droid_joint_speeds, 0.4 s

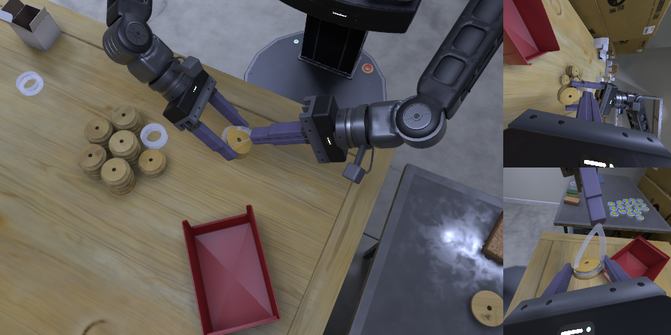R joints 15 52 33 69 2 58 -104, 641 7 231, 5 74 -67, 95 18 26, 68. L joints 14 35 12 82 45 57 -31, 649 63 309, 27 -86 -44, -14 -48 87, 0. Torso joints 541. Camera 936 201 959, -32 -18 -93, -44 90 -2

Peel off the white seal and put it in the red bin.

[0.00, 0.00, 0.00, 0.00, 0.00, 0.00, 0.00, 0.47, -0.06, -0.06, 0.05, 0.16, 0.04, -0.15, -0.01, 1.00, 0.000]
